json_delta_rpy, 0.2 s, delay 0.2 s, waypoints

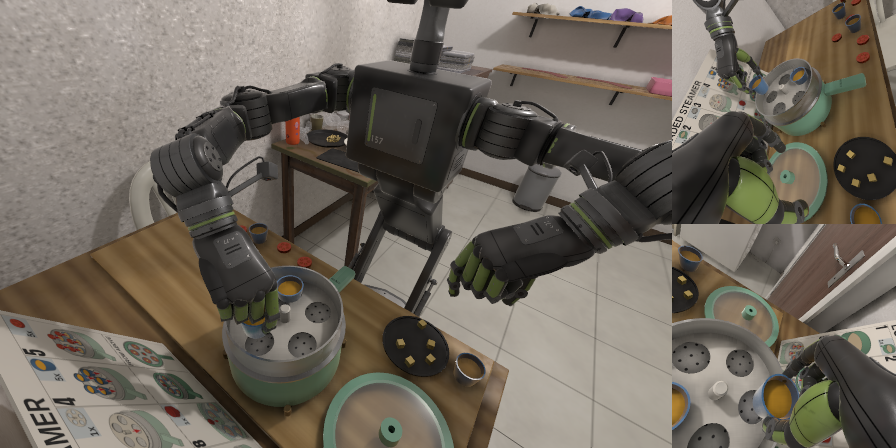R 600 63 1004, 0 0 -100, 18 98 0, 27, tips 15 17 124, 15 75 125, 7 45 63, -10 42 56, -22 42 51. L 408 313 1069, 2 0 -100, -50 86 -1, 39, tips 15 -10 124, 15 -84 125, 6 -43 74, -10 -40 66, -21 -39 59. Base. Camera 772 302 1378, -67 -45 -59, -60 80 8

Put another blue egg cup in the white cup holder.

{"right": {"position": {"x": 0.0, "y": 0.0, "z": -10.0}, "rotation": {"roll": 0.2, "pitch": 0.1, "yaw": 0.3}, "grip": 0.13, "thumb": {"thumb_x": 0.9, "thumb_y": 11.6, "thumb_z": -1.9}, "index": {"index_x": 1.2, "index_y": -11.9, "index_z": -2.0}, "middle": {"middle_x": 0.0, "middle_y": 0.0, "middle_z": -0.1}, "ring": {"ring_x": -0.1, "ring_y": 0.2, "ring_z": -0.3}, "little": {"little_x": 0.9, "little_y": -1.3, "little_z": 1.4}}, "left": {"position": {"x": 0.5, "y": 0.8, "z": 0.3}, "rotation": {"roll": 0.0, "pitch": -0.1, "yaw": -0.5}, "thumb": {"thumb_x": 0.2, "thumb_y": -1.4, "thumb_z": 0.0}, "index": {"index_x": 0.0, "index_y": -0.2, "index_z": 0.0}, "middle": {"middle_x": 0.0, "middle_y": 0.1, "middle_z": 0.0}, "ring": {"ring_x": 0.0, "ring_y": 0.0, "ring_z": -0.4}, "little": {"little_x": 0.3, "little_y": 0.1, "little_z": -0.6}}, "base": {"forward": -0.1, "left": 0.1, "turn_left": 0.1}}
